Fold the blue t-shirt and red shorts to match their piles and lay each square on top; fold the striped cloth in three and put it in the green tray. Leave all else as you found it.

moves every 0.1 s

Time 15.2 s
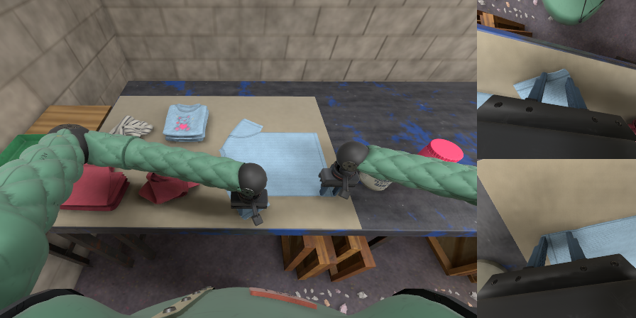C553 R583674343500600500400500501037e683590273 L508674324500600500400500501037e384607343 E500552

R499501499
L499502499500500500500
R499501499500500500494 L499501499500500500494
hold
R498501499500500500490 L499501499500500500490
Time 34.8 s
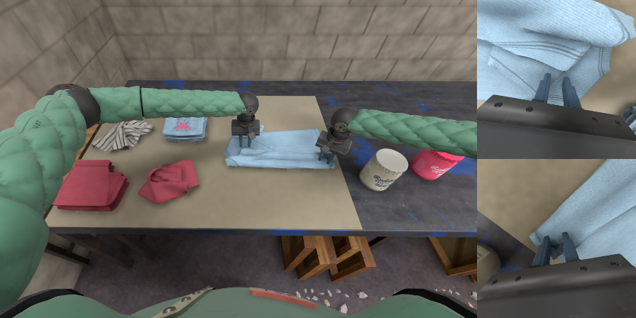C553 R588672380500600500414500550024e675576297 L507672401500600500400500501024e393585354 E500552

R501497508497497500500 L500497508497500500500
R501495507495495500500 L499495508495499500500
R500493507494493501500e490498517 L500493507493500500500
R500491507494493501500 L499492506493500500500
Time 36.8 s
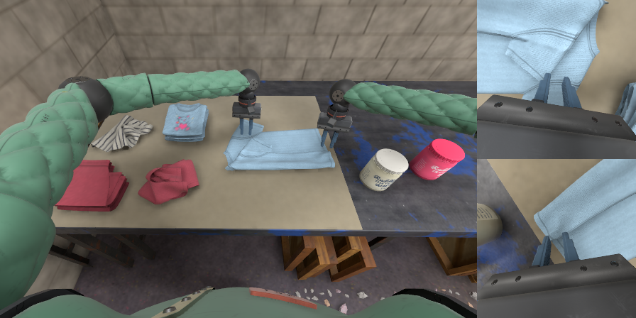C553 R589660388499597475406508532024e668572309 L508661407499597475401502512024e401582357 E500552

R500499499501506499503 L501499499501511499500
R499499499502507499500 L502498499501512498500
R499499499502507499500 L502499499501512498500
R499499499501507499500 L502499499501513498500
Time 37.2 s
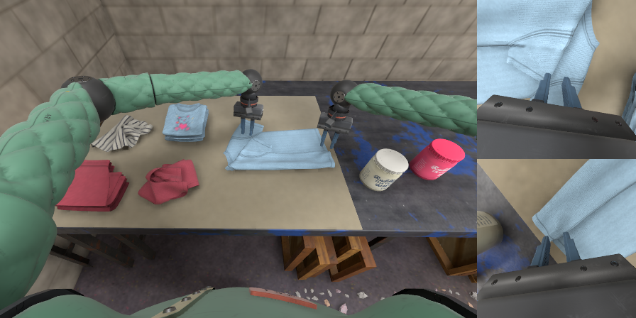C553 R589660388498597477409508541027e669572307 L509661407497597476404504529024e402582358 E500552

R499499500501508499500 L502499499501513498503e513499504
R499499500502509499500 L502499499501514498500
R500499499502509499500 L503499499502515498500
R500500499502509499500 L503500498502516498500
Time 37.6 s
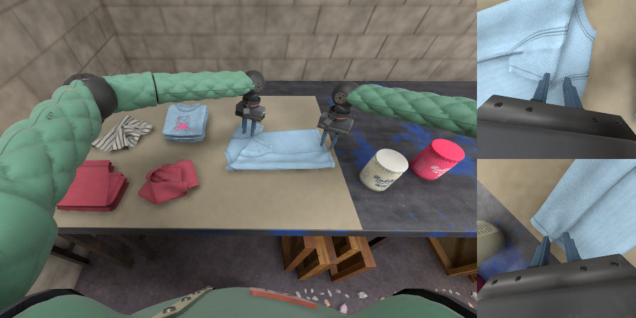C553 R589661388497598480415508552027e670572306 L510662407495598479412505548027e404581358 E500552

R499499499502509499500 L503499498501517498500
R499499499502510498500 L504499498501518498500
R499499499502510498503 L504500499501518498500
R499500500502511499500e497501504 L504500499501518497503
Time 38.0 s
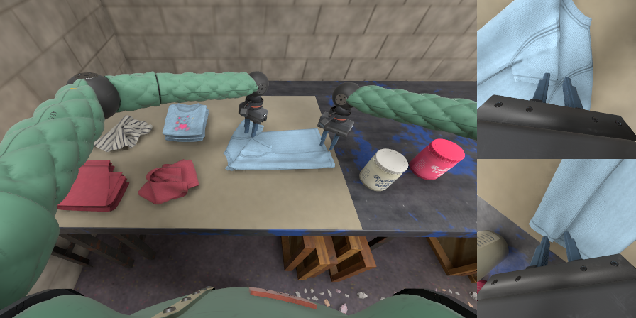C553 R589661388497598482422509562029e671573305 L512662407493598482426507566027e406580359 E500552

R499500500502511499500 L503500498501518497500
R500499500502511499500 L503499498502518497500e510499503
R499500499502511498500 L503499499502519498500
R500500499502511498500 L504499499502519498500
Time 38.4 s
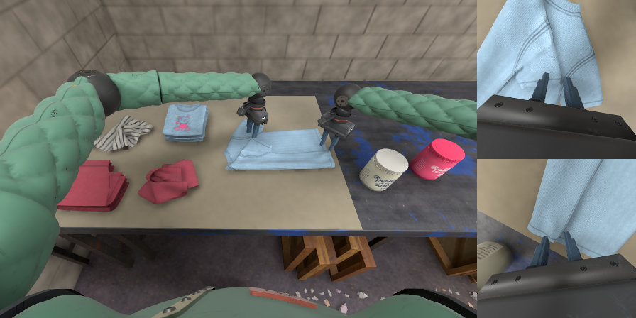C553 R589662389496599486435508576030e671572304 L514663407492599486449508586030e407579359 E500552

R499500499502511498500 L504500499501519497500
R499499499502511499500 L503499499501519497500
R499499499502510499503 L503499499502519497503
R500500499503511498500 L504500498502519498500
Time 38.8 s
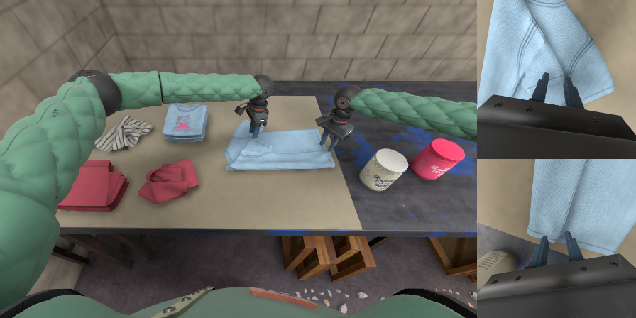C553 R589662389496599489446507584032e672573303 L515663407492599490471508595030e407579359 E500552

R499500499503511498500 L504500498501518498500e509499502
R499499499502511499500 L504499499501518498500
R500499500502510499500 L503498500501518497500
R500499500502510499500 L503499499501518497500
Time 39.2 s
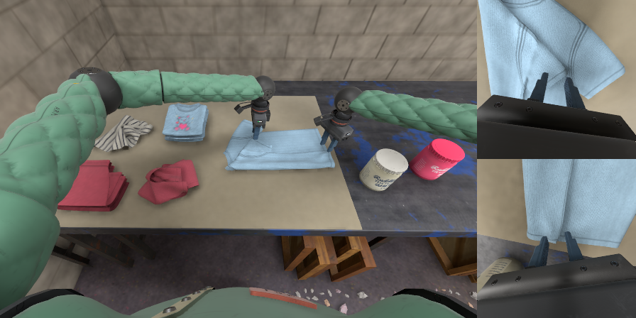C553 R589663389496600493461505592033e672573302 L517663407494600493500507600033e408578360 E500552

R499500499502510498500 L503499499502517497500
R499499499502509498500e496501506 L503499498502517498500
R499500499502509499503 L503500498501516498500
R499499500502509499500 L503499499501515498500
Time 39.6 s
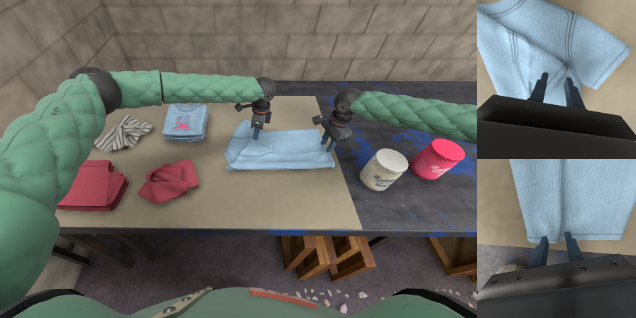C553 R589663389497600496474503597033e673573301 L519664407496600496524505597033e408578360 E500552

R499500499501508499500 L503499499501514498503
R499499500501507499500 L502499499501513498500e506500501
R499499500501507499500 L502500498501512498500
R499498499502507499500 L502499499501512498500
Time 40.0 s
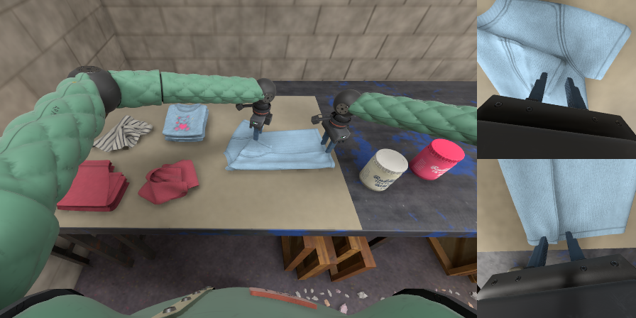C553 R589664389499600498484502599036e673573301 L520664407498600499541502591036e408577360 E500552

R499499499502506499500 L502499498501511499500
R500499499501506499500 L501498499501510499500
R499499499501505499500 L502499499501509498500
R499499499501505499500 L501499499500508498500
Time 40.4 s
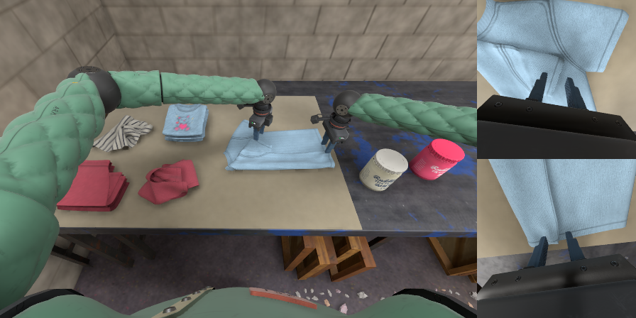C553 R589664389500600500493500600036e673574301 L521664407500600500554500584036e408577360 E500552

R499499499501504499500 L501499499500507499500
hold
hold
hold
R500501498 L499502498
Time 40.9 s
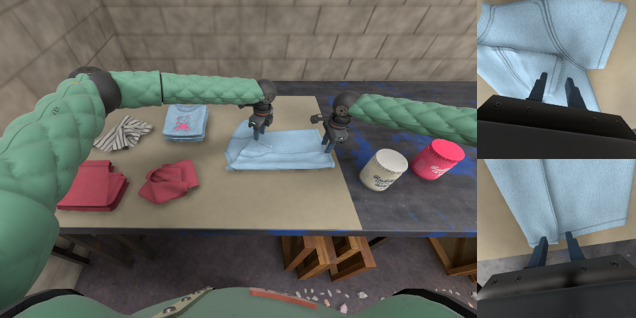C553 R589664389500600500495500600036e673574301 L522664407500600500558500582036e408577360 E500552

R501505498 L499505498
R502509498 L499509498
R502511498 L499510499
R502511498 L499512499
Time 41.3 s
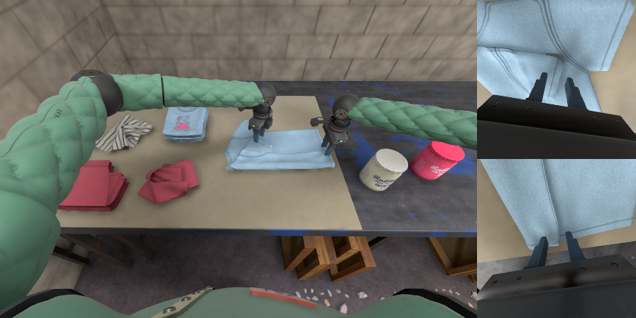C553 R590668389500600500495500600036e673575300 L522668406500600500558500582036e408580360 E500552

R502511498 L499512499
R501509498 L499510498e508507500
R501507497 L499507498
R500503498 L499503499
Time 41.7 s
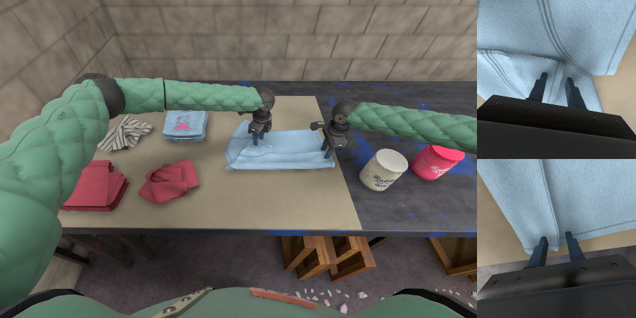C553 R591673389500600500495500600035e673577300 L522673406500600500558500582036e409581359 E500552

hold
hold
hold
R500499498500500500496 L499499498500500500495
R500499497500500500490 L499499498500500500490
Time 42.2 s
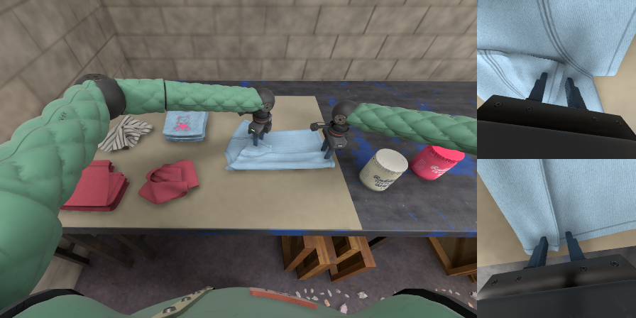C553 R591673389500600500495500600035e673577300 L522673406500600500558500582036e409582360 E500552

R499500497500500500490 L498499497501500500490
R499499497500500500497 L498499497501500500496
R499499497 L498499497
R499499497500500500497e497500505 L498499497500500499496
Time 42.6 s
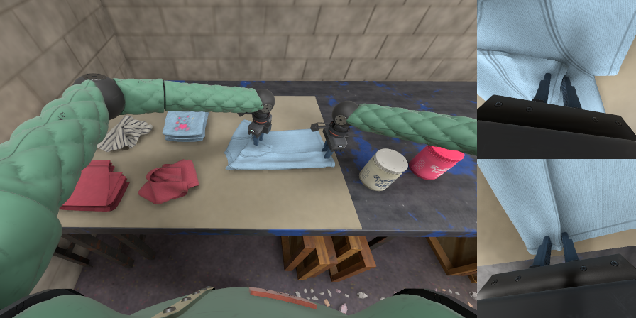C553 R591673388500600500495500600022e673577300 L521673406500600500558500582024e409581360 E500552

R499499497
R499499497501500500496 L498499498500500500496
R499500496 L497500497
R499500496500500500496 L498499497500500500496
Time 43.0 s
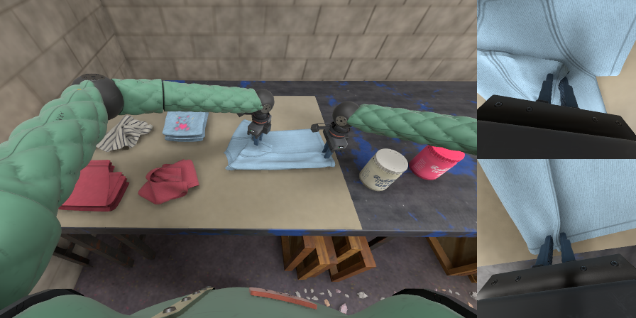C553 R591673387500600500495500600016e674576299 L521673405500600500558500582016e408581359 E500552

L498499497
R499499497500500500494 L497499497500500500494
R500499495500500500494 L496500496500500500494
R500500493 L496499495
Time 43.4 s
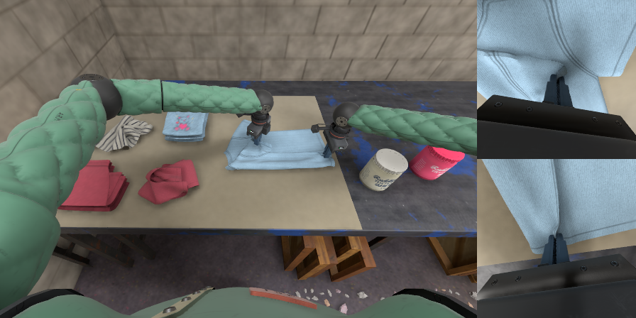C553 R591673386500600500495500600003e674576299 L520673404500600500558500582003e407581359 E500552

L496499495
hold
hold
hold
hold
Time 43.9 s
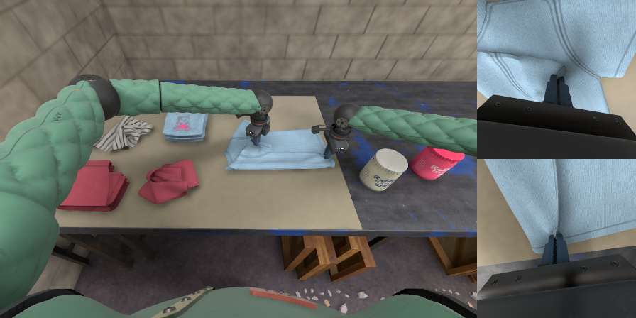C553 R591673385500600500495500600003e674576298 L519673403500600500558500582003e406582359 E500552

hold
R499497497 L499495498500499500500
R499496497501500500500 L499491496501498500500
R499494496 L499488495501497499500
R499493496501501500500 L498486493501497499500
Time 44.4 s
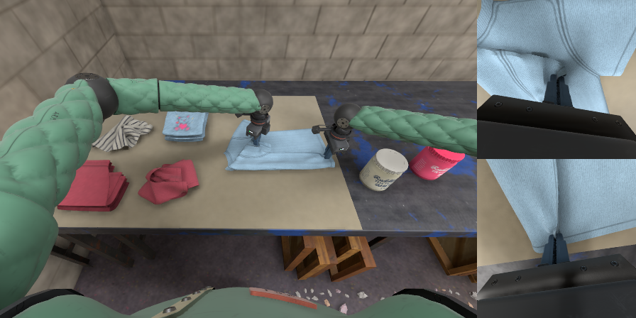C553 R591672384500600501495499600003e675576297 L519671402500600501556499583003e405580359 E500552

R498491495502501500500 L498484492502496499500
R498491494 L498482490502496500500
R498491493502500500500 L498481488502496500500
R498491492 L498481485502495499500e497491501
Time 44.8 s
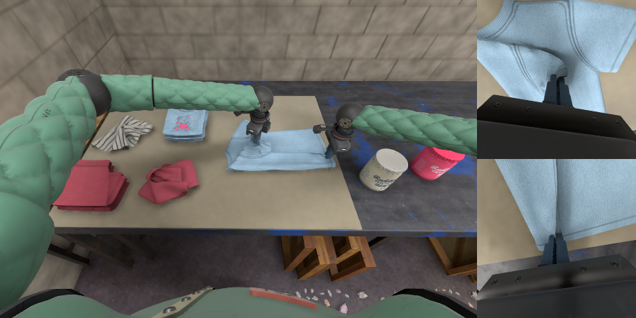C553 R591669382500600503496497600003e676575295 L519664399501600503551497586003e401578358 E500552

R497490490502500500500 L497480481502494499500e494492500
R497489489502500500500 L496480479502494499500e493494499
R497489487502501500500 L496480476501495499500
R496489485502501500500 L496480474502494499500
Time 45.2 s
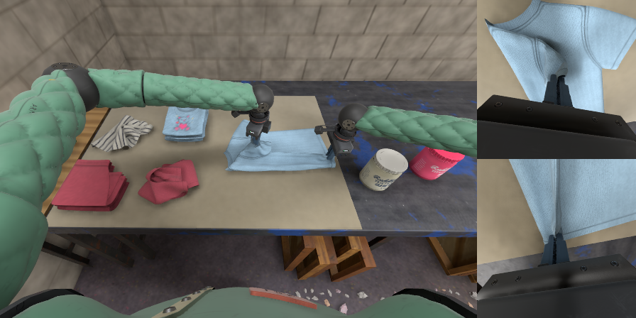C553 R590665378500600506497494600003e679573292 L518656391502600506544493590003e396573358 E500552

R496491483503501500500 L496481469502494499500
R496491483503500500500 L495483466502493499500
R495492481502500500500 L494485463502493499500
R496492480502501500500e503496494 L494488462502493499500e494498498
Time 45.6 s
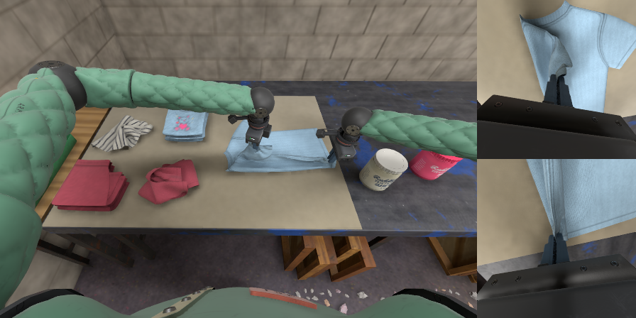C553 R589662371500600510497490599003e681572287 L516650377502599510535490593003e391572356 E500552

R496494479503501500500 L494491460502493499500
R495495478503500500500 L494492459502493499500
R495497477502500500500 L494496457502493499500
R495497478502501500500 L494498458502493499500
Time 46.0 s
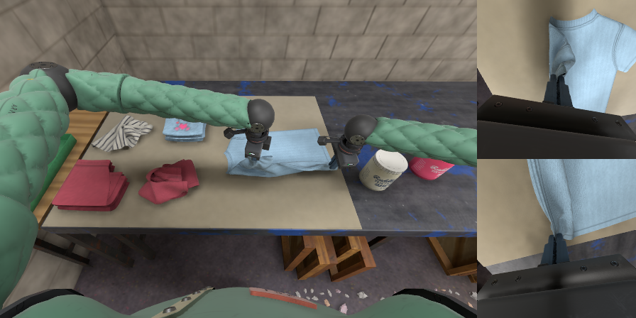C553 R587661363500599513498487599003e684571282 L514647361503599514525486596003e388572355 E500552

R495499478503501500500 L494502459502493499500
R495500478503500500500 L494504461503493500500e503509500
R495502480502500500500 L495507463502493500500
R495503481502501500500 L495510464502493499500
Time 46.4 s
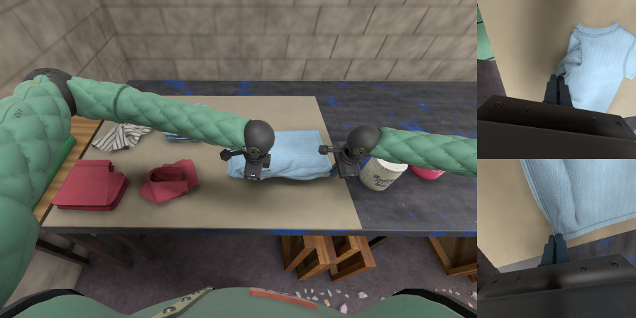C553 R586661355500599517499483599003e686571277 L512648345502598518515482597003e388576355 E500552

R496503484503501500500 L495512468502494499500
R496504485e501501497 L495513471502494499500
R496505486502500500500e500500499 L496514473502494499500
R497505488502500500500 L497515477502494499500
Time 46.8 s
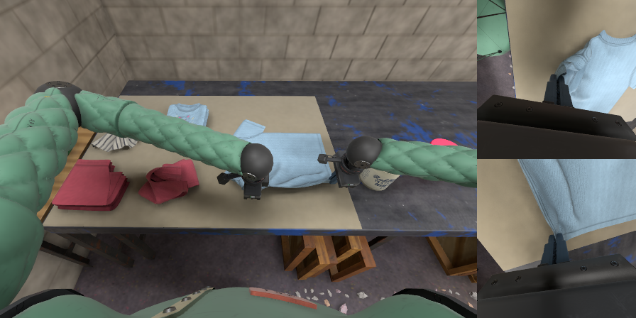C553 R584663349500598520500480598003e686571275 L510654334502598521506479598003e389584354 E500552

R498506489502500500500 L497516480502495500500
R497505490502501500500 L497516483502495500500
R497505492502501500500 L497515486502495499500
R498505494502500500500 L498513489502496499500
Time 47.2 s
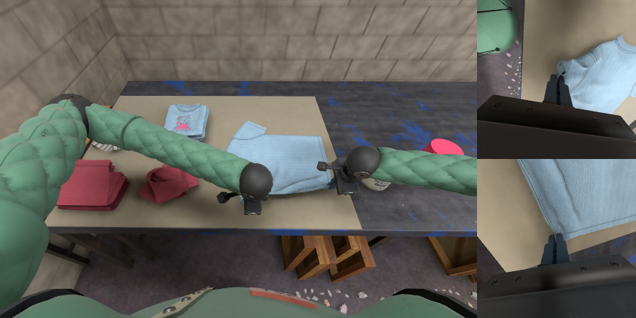C553 R583666345500597523501477597003e687572273 L510661327501597524498476597003e391591352 E500552

R499505495502500499500 L498513491501496499500
R499504496 L498512492501496500500
R498503496501500500500 L498510494501497500500
R498502497 L499508496501498500500
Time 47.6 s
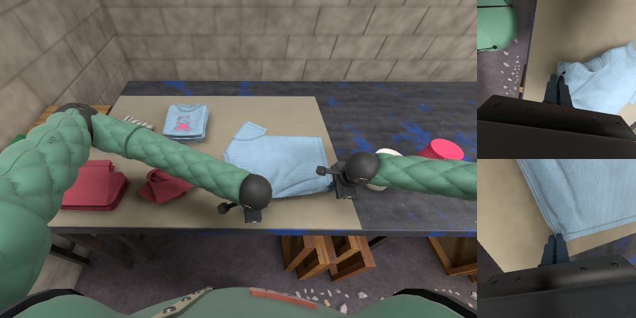C553 R583669344500597525500475597003e687573273 L509667324500597525493475597003e392597351 E500552

R499501498501500500500 L499504497
hold
L499499499
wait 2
R499497499 L499495500e500494503
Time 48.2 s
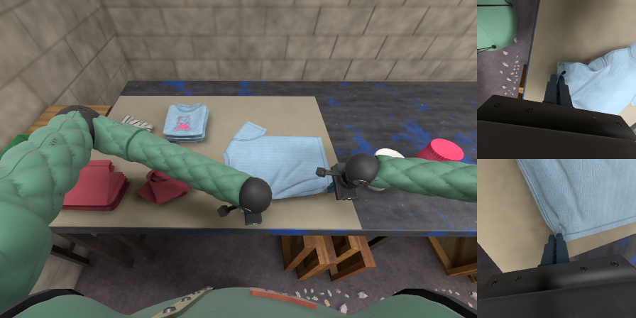C553 R583669344500597526500474597003e687573272 L509668323500597526492474596003e392598350 E500552

R499496499 L499491501500502500500
R499495500499500500500 L500488502499503500500
R500495501 L500487503499503500500
R500494501498501500500 L499486505499504500500
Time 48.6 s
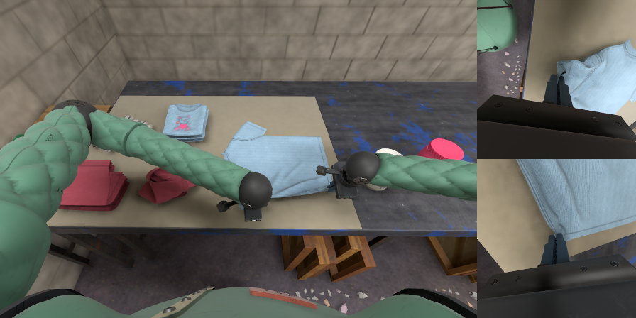C553 R583668344500597525500475597003e687573273 L509664325501597525496475597003e392594352 E500552

R499493501 L499485506498504500500
R499493502498500500500 L500484508498504501500
R499493503 L500483509498505501500
R500493504498500500500 L500483512498505501500
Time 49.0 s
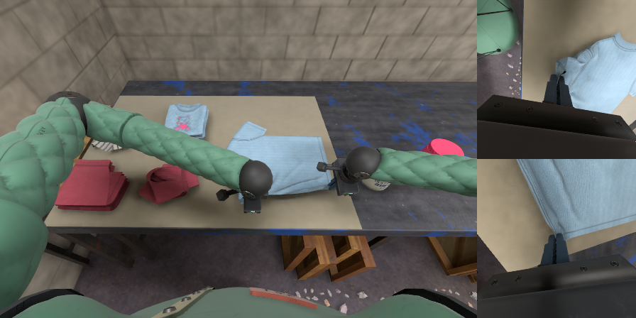C553 R584666345500597522501478597003e687572273 L509659328501597523501477597003e390588353 E500552

R500493504 L499483514498505500500
R500494505498500500500 L500483517498506500500
R499494506498500500500 L500483519498506501500
R499494507497500500500 L500485522498506501500e497481503
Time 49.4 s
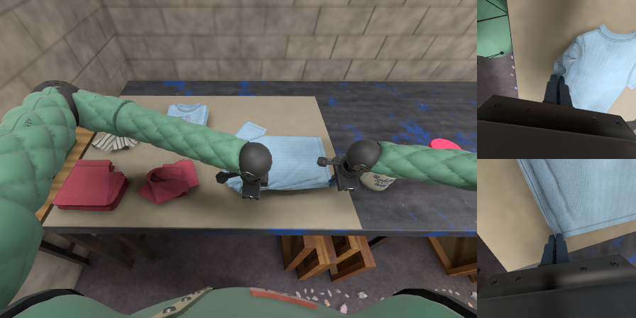C553 R584664347500598520501480598003e686572275 L510653334502598519509480598003e388581354 E500552

R500494507497500500500 L500487524498507501500e496480503
R501495508498500499500 L501490526498507501500
R500497509498501499500 L501491528498507501500
R500498509497501500500 L500494529497507500500
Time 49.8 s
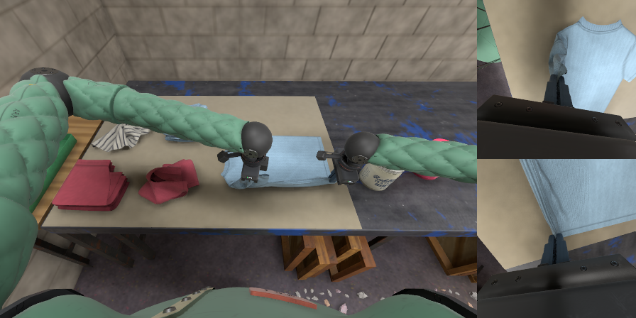C553 R584662351501599516501484599003e685572277 L510648346502599516520484597003e386574355 E500552

R500499509497500500500 L500496530497506500500
R500499509498500500500 L500500530498506501500
R500500509498500500500e495499513 L501503530498507501500
R501502509497500500500 L501506528498507501500
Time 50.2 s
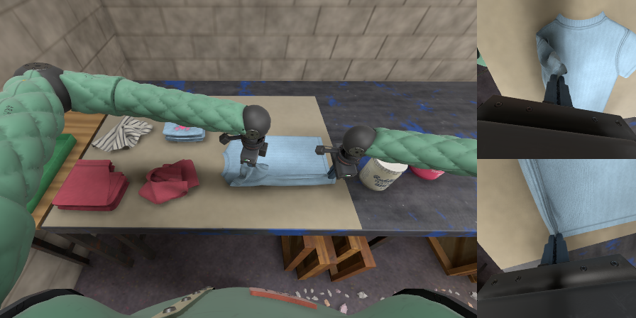C553 R585663355500599512502488599003e684572280 L511648359502599511529488595003e386572355 E500552

R500502509497500500500 L501508529498507501500
R499503508498500500500 L500511527498507501500
R500504508498500500500 L500513526498507500500e508502503
R500504507498500500500 L500514523498506500500e509504503
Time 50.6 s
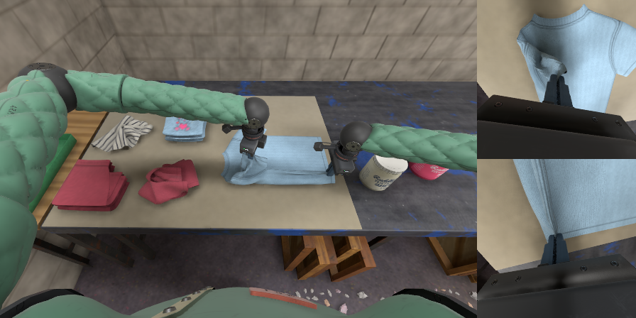C553 R585665359500600508502492600003e683572284 L512653370502600508539492592003e387572355 E500552

R500504506498500500500 L500514520498506501500
R500504505498500500500 L500515517498506501500
R499505505498500500500 L500516516498506500500
R499505504498501500500 L500517513499505500500
